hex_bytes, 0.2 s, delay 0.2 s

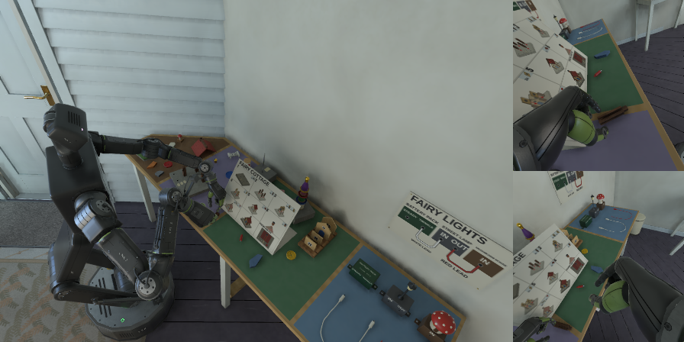R -114 981 738, 20 79 58, 79 21 -57, 8, tips 15 30 125, 16 63 125, 6 44 74, -10 40 66, -22 39 60. L -134 1243 974, -17 95 -27, -84 0 54, 18, tips 14 -24 124, 15 -70 126, 6 -44 74, -10 -40 66, -21 -39 60. Base. Camera 2102, 5 70 71, 100 -7 0

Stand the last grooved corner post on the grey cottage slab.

800800800800800800EB580080080080080080080080080080080080080080080082F7EB8267F27EF7E0D09800800800800800800800800800800800800800800800800800800
